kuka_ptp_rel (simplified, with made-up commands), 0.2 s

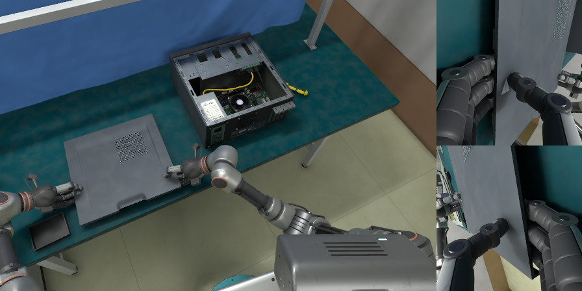R joints 25 -5 -43 99 36 -69 154, 556 172 791, 23 78 -58, -9 -57 -81, 0, tips 0 -9 143, 23 13 148, 0 6 146, -23 4 145. L joints 35 54 -30 47 -64 84 -107, 596 485 783, 26 -76 -59, 10 -59 80, 0, tips 0 7 143, 23 -13 149, 0 -10 147, -23 -7 146. Torso joints 612. Base. Camera 103 187 1786, 46 -19 -87, -30 -95 5

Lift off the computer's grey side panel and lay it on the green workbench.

R: PTP_REL {A1 1.23, A2 -0.85, A3 -0.40, A4 -1.78, A5 -0.35, A6 -2.80, A7 1.58}
L: PTP_REL {A1 1.39, A2 0.04, A3 -1.80, A4 0.00, A5 -2.21, A6 -0.12, A7 2.76}
